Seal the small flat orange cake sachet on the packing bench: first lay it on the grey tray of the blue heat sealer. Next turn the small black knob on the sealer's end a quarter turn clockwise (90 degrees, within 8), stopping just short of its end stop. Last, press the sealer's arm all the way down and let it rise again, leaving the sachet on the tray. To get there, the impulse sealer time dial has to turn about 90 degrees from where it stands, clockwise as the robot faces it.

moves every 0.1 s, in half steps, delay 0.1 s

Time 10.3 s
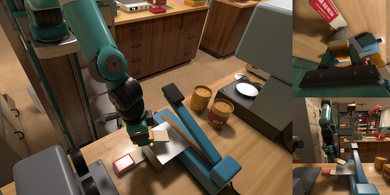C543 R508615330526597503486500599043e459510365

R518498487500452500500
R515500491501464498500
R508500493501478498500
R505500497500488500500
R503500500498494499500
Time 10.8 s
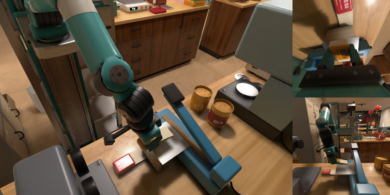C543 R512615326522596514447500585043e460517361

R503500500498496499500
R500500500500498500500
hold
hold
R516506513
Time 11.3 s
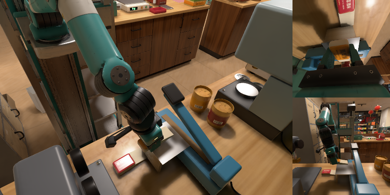C543 R513615326522597515443500582043e460518361

R532514523
R545522533
R548524533
R543524529
R531522522
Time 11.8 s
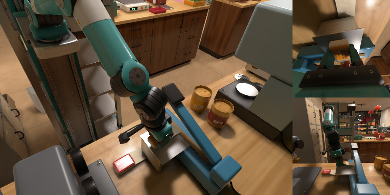C543 R521619332521597515443500582043e465521364

R516518513
R508514506
R502508501
R502504501500500500521
hold
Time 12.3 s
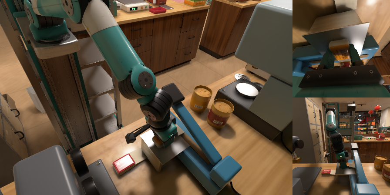C543 R525623335521597515443500582043e469525365

R500502500
hold
hold
hold
R490476497
R476456498500502500500
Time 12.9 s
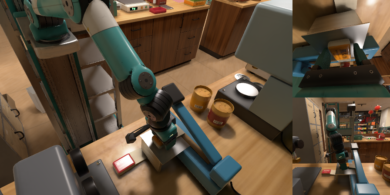C543 R525624335521597515443500582064e469526365

R456448516494512498500
R439464544488526496500
R433490574481540492500
R433514587478548490500
R439528595475552493500
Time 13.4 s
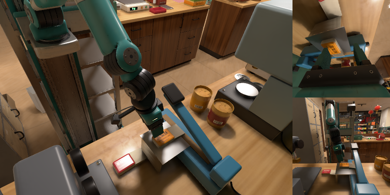C543 R516615340525597506454506588064e463506372

R446528590474554494476
R466530581471554497500
R483528569472554500500
R508528557471554505500
R522528546471554507500
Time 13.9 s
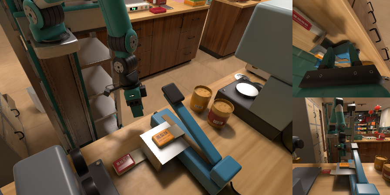C543 R503622364524592468503532595040e474501392

R533528542471556510500
R533526539470556512500
R534526540470556512500
R534526540471556510500
R531524538474550510500
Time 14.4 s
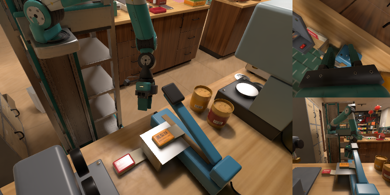C543 R510628374495580441540556572040e490518417

R527520534477544510500
R518516525484532507500
R511512519489522504500
R507506511493512502500
R505504507496508502500
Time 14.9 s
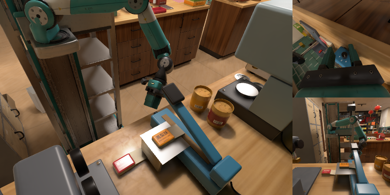C543 R515633382468568434557569544040e496537428

hold
hold
hold
R505506484
R509510469
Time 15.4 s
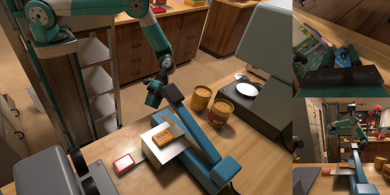C543 R516634383465567434558571541040e496540429

R509514463
R508512468
R506510474
R505506484498500499500
R502502491
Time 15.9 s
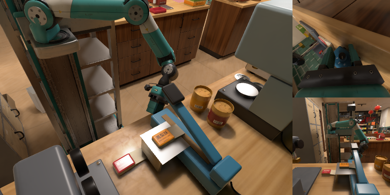C543 R518636375465567434558571541040e497545424

hold
R501500498
R501500498500500500460
R500500500
R500500500
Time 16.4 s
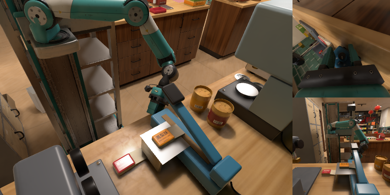C543 R518637374465566434558571540028e497546423

hold
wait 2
R500500500503500497500
R500500500508500491500
R502500501512500482500
R502500501517500475500
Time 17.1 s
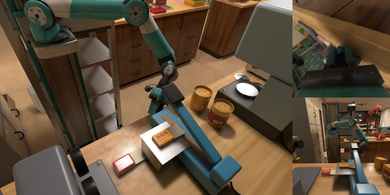C543 R519637374467569435560568542021e497544422

R502502501521500471500
R503500503522500469500
R503500503522500469500
R503500503523500468500
R503500503522500469500
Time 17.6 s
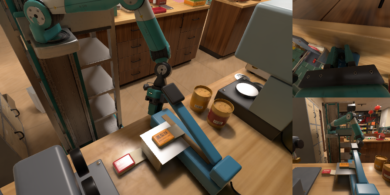C543 R519638374487585449574542552021e494528414

R503500503522500469500
R503498503522500469500
R503498503523500468500
R503498503521500468500
R503498503521502468500
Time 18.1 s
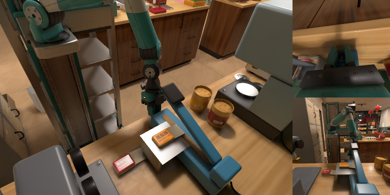C543 R520638375513594468582508557021e488519403

R503498503522502469500
R503498503522500469500
R503496503522500469500
R503496503522500466500
R503496503523500468500
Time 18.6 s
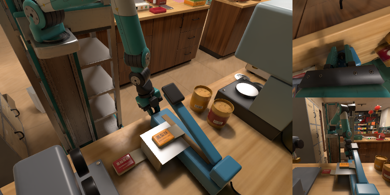C543 R521638376540591486579474555021e483517390

R503496503522502469500
R503496503522502469500
R503496503521502468500
R502496501521500468500
R502496501521500471500
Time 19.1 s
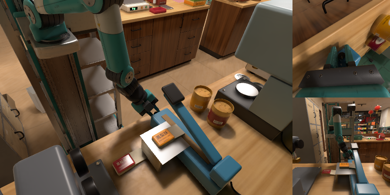C543 R522637376561579501569446548021e476524374

R502496501515500478500
R502496501510502488500
R500498500505502494500
R500498500
hold
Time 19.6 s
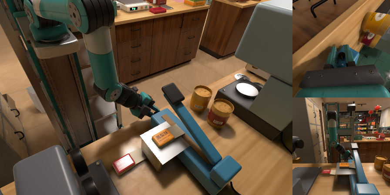C543 R522637376576565511556427539021e471532365

hold
R500500500
hold
hold
hold
R500500500500500500515
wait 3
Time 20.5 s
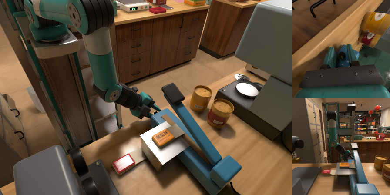C543 R522637376576564511556427539033e471532365

R490494502
R471480507
R458454510498500506464
R464420510496496517500
R479390507493494531500
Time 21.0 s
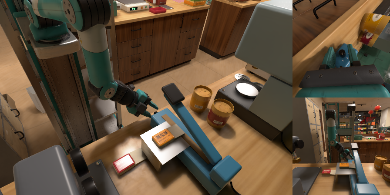C543 R517633377575565511557428539036e469528364

R496376502492492539500
R506370499491492544500
R508366496489494545500
R511366493488494547500
R513370490490494548500
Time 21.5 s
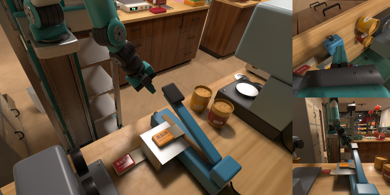C543 R515606378554584510572448547000e460490387

R526382474490492548500
R547418445490492548500
R564456420491494544500
R565494419492496535500
R554514433494496523500
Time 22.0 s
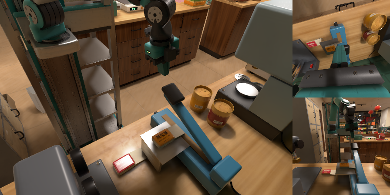C543 R524578368512599503582488556000e460485396

R536532455496498515500
R520540475
R509544489499500502500
R503546497
R495548506
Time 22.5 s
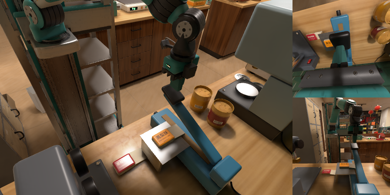C543 R533585357500600500582500557000e472499390

R492548514
R489550517
R489554517
R490556515
R493554512
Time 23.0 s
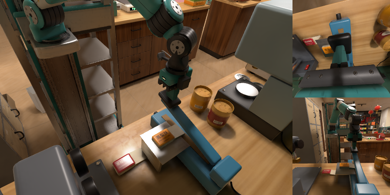C543 R531598360500600500582500557000e474503390

R494548511
R495542506
R496536505
R497528503
R497522503
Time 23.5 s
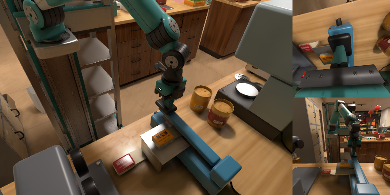C543 R529609362500600500582500557000e477508389

R499520502
R499522502
R499520502
hold
R499518502
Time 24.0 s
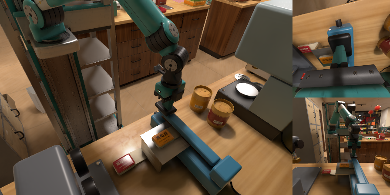C543 R529611362500600500582500557000e478509389

hold
hold
hold
hold
hold
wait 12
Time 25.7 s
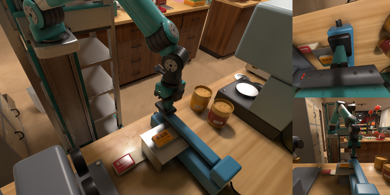C543 R529611362500600501582500557000e478509389

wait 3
R500502500
R501486498
R504466495
R506446492
R507438488
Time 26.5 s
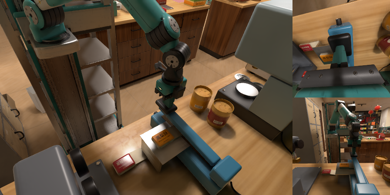C543 R529607362500600500582500557000e477507389

R508438486
R511440483
R511446483
R513452484
R508456486500500500540
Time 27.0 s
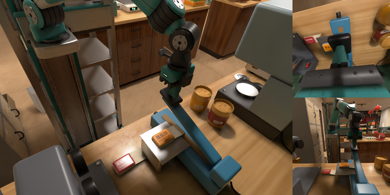C543 R532593359500600500582500557000e473502390

R498452490500500500540
R482444493498500499540
R452452492498500499540
R426470487500500500540
R412482486502500501536
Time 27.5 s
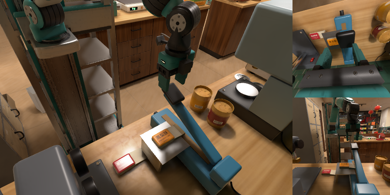C543 R526580356501600500582500557068e468495391

R418488488
R437494493499500502500
R455496495
R474496497
R484498497
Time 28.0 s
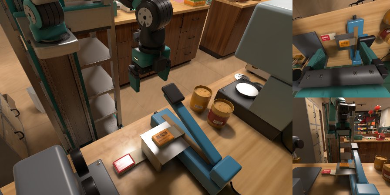C543 R510578354500600500582500557094e457485391

R493500499
hold
hold
hold
hold
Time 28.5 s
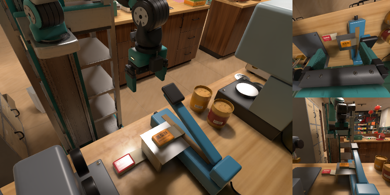C543 R508577353500600500582500557094e455484391

hold
hold
hold
hold
hold
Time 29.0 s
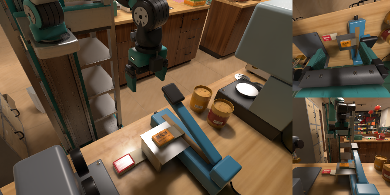C543 R508577353500600500582500557094e455484391

done
